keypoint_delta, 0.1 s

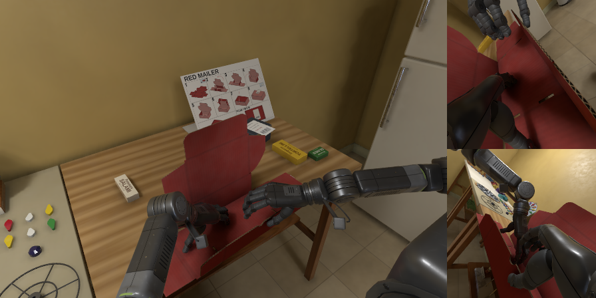R 87 569 490, -54 84 7, -84 -54 -2, 61, tips 14 9 125, 21 85 125, 4 85 125, -13 85 122, -28 88 109. L -59 652 498, -8 99 9, -75 0 -66, 96, tips 15 26 115, 20 -121 114, 2 -123 114, -13 -124 111, -28 -118 91. Base. Camera 1496, -1 57 82, 100 2 0

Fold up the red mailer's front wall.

R504495492516503501511511507t500501500i500500500r500500500l500500500 L501508500498499496499502495t501494503i501504502m502503502l500499499 B500500500
